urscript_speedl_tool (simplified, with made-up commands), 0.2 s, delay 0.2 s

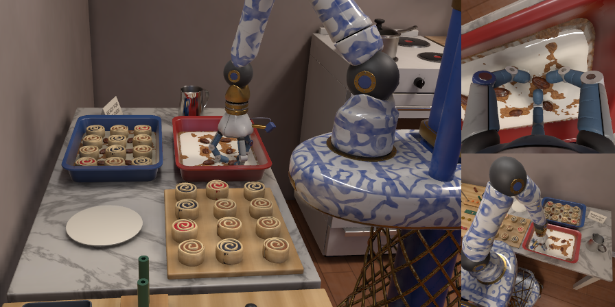R 40 620 1294, 1 100 0, -64 1 -77, 29, tips 0 -23 132, 19 11 132, -19 11 132. Base. Camera 631, 2 41 91, 100 -5 0

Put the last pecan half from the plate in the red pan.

speedl(in_tool([0.000, 0.000, -0.014, 0.00, 0.00, 0.00]), a=5)
rq_move(187)
set_thumb([0.000, 0.000, 0.000])
set_index([0.000, 0.000, 0.000])
set_middle([0.000, 0.000, 0.000])
set_base([0.000, 0.000, 0.00])
